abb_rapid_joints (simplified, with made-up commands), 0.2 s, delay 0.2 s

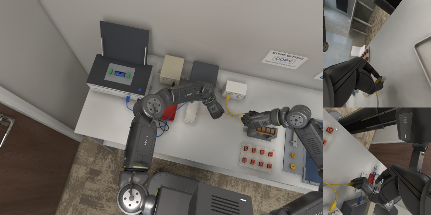R joints 76 60 -67 108 119 -70 -114, 483 -150 234, 53 42 -74, -75 63 -19, 17, tips 13 18 105, 13 60 106, 5 36 62, -8 34 55, -18 33 50. L joints 90 11 -120 67 -28 51 51, 526 -55 51, 28 -33 -90, 81 58 4, 2, tips 10 -28 104, 13 -48 106, 6 -38 53, -8 -36 47, -18 -35 42. Torso joints 762. Base. Camera 140 138 1159, 30 7 -95, 24 -97 1
T_ROB_R: MoveAbsJ [76.3,59.7,-67.3,107.9,119.4,-70.3,-113.9], v10, fine, tool0;
T_ROB_R: g_MoveTo 17.2;
T_ROB_R: Set_thumb [12.7,18.5,104.8];
T_ROB_R: Set_index [13.2,60.1,105.6];
T_ROB_R: Set_middle [5.4,36.3,62.3];
T_ROB_R: Set_ring [-8.0,33.7,55.3];
T_ROB_R: Set_little [-17.7,32.9,49.6];
T_ROB_L: MoveAbsJ [90.0,10.8,-119.8,66.6,-28.4,50.6,50.9], v10, fine, tool0;
T_ROB_L: g_MoveTo 2.1;
T_ROB_L: Set_thumb [9.9,-28.2,104.1];
T_ROB_L: Set_index [13.4,-47.5,105.5];
T_ROB_L: Set_middle [5.8,-38.1,52.9];
T_ROB_L: Set_ring [-8.2,-36.1,46.8];
T_ROB_L: Set_little [-18.5,-34.9,42.3];
Set_torso [762.4];
Set_base [0.0,0.0,0.0];

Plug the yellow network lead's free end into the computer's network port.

T_ROB_R: g_MoveTo 16.9;
T_ROB_R: Set_thumb [12.9,18.6,105.0];
T_ROB_R: Set_index [13.1,60.2,105.6];
T_ROB_R: Set_middle [5.4,36.2,62.1];
T_ROB_R: Set_ring [-8.0,33.8,55.8];
T_ROB_R: Set_little [-17.8,33.1,48.9];
T_ROB_L: MoveAbsJ [99.8,15.9,-123.3,85.7,-41.1,34.8,45.5], v400, fine, tool0;
T_ROB_L: g_MoveTo 0.0;
T_ROB_L: Set_thumb [16.9,-46.1,97.1];
T_ROB_L: Set_index [16.4,-29.2,97.4];
T_ROB_L: Set_middle [5.8,-38.1,52.8];
T_ROB_L: Set_ring [-8.2,-36.2,46.5];
T_ROB_L: Set_little [-18.2,-35.0,42.3];
